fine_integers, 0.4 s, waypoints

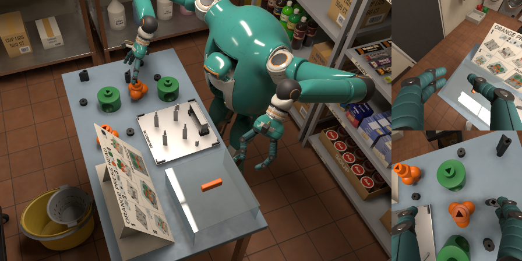R 427 -248 151, 47 -1 -88, -35 -92 -18, 126, tips 0 -82 142, 12 81 143, -12 81 143. L 425 503 379, 64 20 -74, 31 -95 1, 39, tips 0 29 146, 12 -27 147, -12 -27 147. Base. Camera 978 906 1376, -38 -47 -79, -80 60 3
42672,-24846,15101,-29033,5959,-7273,12610,0,-8199,14161,1152,8119,14276,-1152,8111,14276,42497,50302,37867,-27982,-4530,-10916,3933,0,2901,14557,1152,-2742,14677,-1151,-2742,14677,0,0,0

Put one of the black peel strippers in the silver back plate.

44923,-28267,14566,-29190,6200,-7232,12069,0,-6899,14561,1151,6792,14660,-1152,6785,14660,42456,50274,37917,-27980,-4527,-10921,3988,0,2943,14590,1151,-2778,14684,-1152,-2778,14684,0,1,2
